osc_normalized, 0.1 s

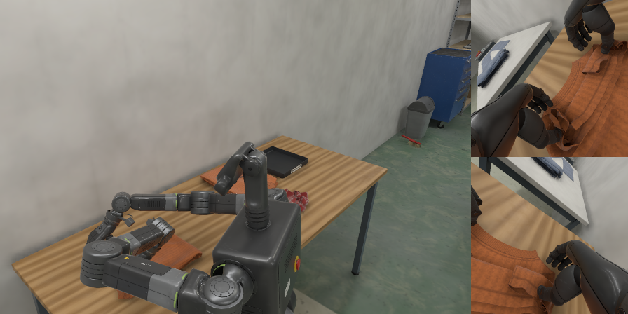R 641 -47 38, 0 0 -100, 48 88 0, 46, tips 15 16 124, 21 78 125, 4 77 125, -13 77 122, -28 80 109. L 462 11 38, 0 1 -100, -72 -69 0, 45, tips 15 -17 124, 21 -77 125, 4 -77 125, -12 -77 122, -28 -79 109. Base. Camera -215 795 992, 33 -84 -43, -93 -37 2

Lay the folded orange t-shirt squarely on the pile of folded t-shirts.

[0.022, 0.044, 0.004, 0.003, -0.009, -0.001, 0.04, 0.000, 0.000, 0.000, 0.000, 0.000, 0.000, 0.000, 0.000, 0.000, 0.000, 0.000, 0.000, 0.000, 0.000, 0.000, 0.016, 0.047, -0.002, -0.003, 0.003, 0.011, 0.07, 0.000, 0.000, 0.000, 0.000, 0.000, 0.000, 0.000, 0.000, 0.000, 0.000, 0.000, 0.000, 0.000, 0.000, 0.000, 0.000, 0.000, 0.000]
